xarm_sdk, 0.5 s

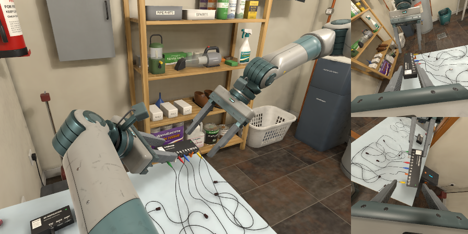R 622 -298 926, 52 37 -77, 81 -49 32, 88. L 691 -191 951, -27 -78 -56, -81 50 -31, 44. Camera 516 258 1293, 28 -85 -45, -95 -32 2
right.set_servo_cartesian([621.5, -297.6, 926.1, 157.5, -33.5, 72.1])
right.set_gripper_position(584)
left.set_servo_cartesian([691.2, -191.1, 950.8, -150.8, -49.9, -144.8])
left.set_gripper_position(295)

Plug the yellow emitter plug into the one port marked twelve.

right.set_servo_cartesian([632.9, -288.9, 907.1, 157.6, -33.5, 72.5])
left.set_servo_cartesian([691.3, -191.1, 951.1, -150.7, -50.1, -144.9])
left.set_gripper_position(228)
